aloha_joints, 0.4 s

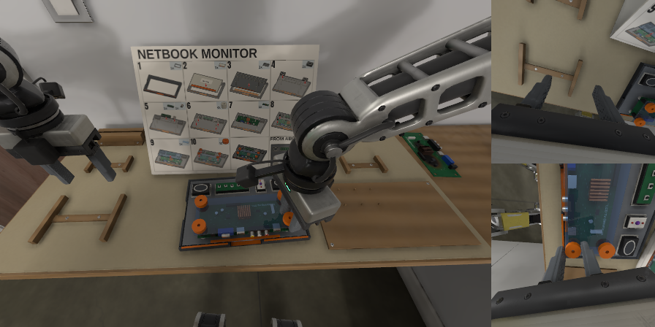R joints 118 23 -119 127 -78 62 161, 301 -68 917, 0 0 -100, 92 39 0, 27. L joints 127 79 -122 124 -82 89 52, 339 326 964, 0 0 -100, 15 -99 0, 70. Torso joints 383. Base. Head 4 47. Camera 120 5 1255, 68 4 -73, 7 -100 0
[2.214, 1.371, -2.135, 2.172, -1.435, 1.561, 0.914, 0.64, 2.057, 0.405, -2.079, 2.223, -1.365, 1.077, 2.819, 0.25, 0.383, 0.000, 0.000, 0.000, 0.066, 0.821]

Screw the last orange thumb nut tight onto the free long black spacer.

[2.214, 1.371, -2.135, 2.172, -1.435, 1.561, 0.914, 0.64, 2.059, 0.408, -2.073, 2.226, -1.361, 1.082, 2.794, 0.36, 0.383, 0.000, 0.000, 0.000, 0.066, 0.821]
